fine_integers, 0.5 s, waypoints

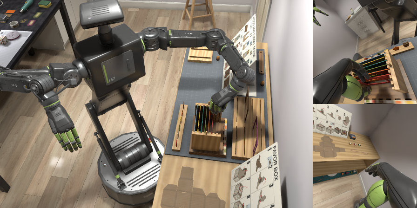R 374 -343 383, 0 0 -100, 100 0 0, 96, tips 15 -12 123, 21 106 124, 4 106 125, -13 107 122, -28 104 102. L 484 300 196, 7 -3 -100, 35 94 0, 16, tips 15 -31 125, 23 -62 126, 7 -62 125, -10 -40 66, -21 -39 59. Base. Camera 1189 -407 1332, -59 32 -74, 54 84 -7
37356,-34342,38305,-22190,-22201,4,9600,1494,-1203,12307,2112,10564,12424,394,10632,12533,-1255,10668,12163,-2815,10435,10223,48372,29997,19598,5428,30160,-273,1602,1476,-3119,12461,2336,-6223,12556,651,-6220,12547,-967,-3982,6556,-2120,-3868,5946,0,0,0

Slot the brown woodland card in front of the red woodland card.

37329,-34222,38338,-22198,-22213,6,9600,1492,-1200,12307,2112,10562,12425,393,10631,12533,-1256,10666,12164,-2816,10434,10224,47970,36048,19670,-6087,29966,48,1631,1488,-3089,12463,2331,-6240,12558,650,-6233,12545,-967,-3977,6511,-2098,-3873,5965,2,1,0
